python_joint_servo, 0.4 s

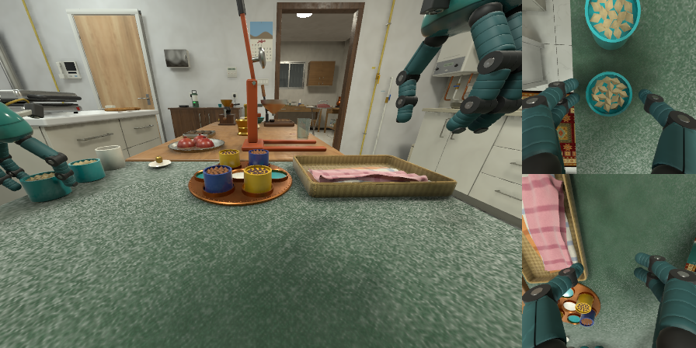R joints 108 81 -67 123 104 -92 -113, 424 -217 168, 0 0 -100, -100 -1 0, 71, tips 0 -45 145, 12 44 146, -12 44 147. L joints 116 97 -113 104 -86 51 -62, 512 435 38, 23 -1 -97, -1 -100 1, 84, tips 0 51 146, 12 -50 147, -12 -50 147. Torso joints 398. Base. Head 0 22. Camera 190 0 181, 93 0 -38, 0 -100 0
right.servo_j([1.891, 1.409, -1.168, 2.138, 1.810, -1.609, -1.965])
right.gripper.move(0.071)
right.move_thumb(0.000, -0.045, 0.145)
right.move_index(0.012, 0.044, 0.146)
right.move_middle(-0.012, 0.044, 0.147)
left.servo_j([2.032, 1.698, -1.966, 1.807, -1.500, 0.886, -1.076])
left.gripper.move(0.084)
left.move_thumb(0.000, 0.051, 0.146)
left.move_index(0.012, -0.050, 0.147)
left.move_middle(-0.012, -0.050, 0.147)
torso.move(0.398)
base.move(0.000, 0.000, 0.000)
head.move(-0.002, 0.385)

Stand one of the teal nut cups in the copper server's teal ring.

right.gripper.move(0.072)
left.servo_j([2.024, 1.694, -1.967, 1.805, -1.503, 0.876, -1.073])
left.gripper.move(0.081)
left.move_thumb(0.000, 0.046, 0.146)
left.move_index(0.012, -0.046, 0.147)
left.move_middle(-0.012, -0.047, 0.147)
head.move(0.000, 0.383)
